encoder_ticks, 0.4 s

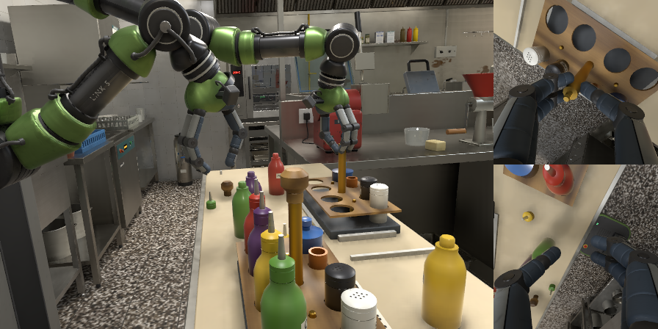R joints 7 -8 137 22 -94 153, 419 -219 1107, 0 0 -100, -88 -48 0, 38, tips 0 -28 145, 12 27 147, -12 26 146. L joints -22 59 30 -16 -105 -46, 714 -34 1077, 12 -27 -95, -39 87 -30, 7, tips 0 13 144, 12 -11 146, -12 -12 146. Torso joints 778. Base. Camera 414 -814 1238, 9 97 -23, 99 -11 -5
2122,1960,3608,2296,974,3793,38,0,-28,145,12,27,147,-12,26,146,1798,2716,2391,1864,856,1524,7,0,13,144,12,-11,146,-12,-12,146,778,0,0,2048

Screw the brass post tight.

2123,1959,3609,2297,973,3793,38,0,-28,145,12,27,147,-12,27,147,1795,2698,2429,1793,1123,806,0,0,-1,138,12,-3,142,-12,-2,142,778,0,0,2048
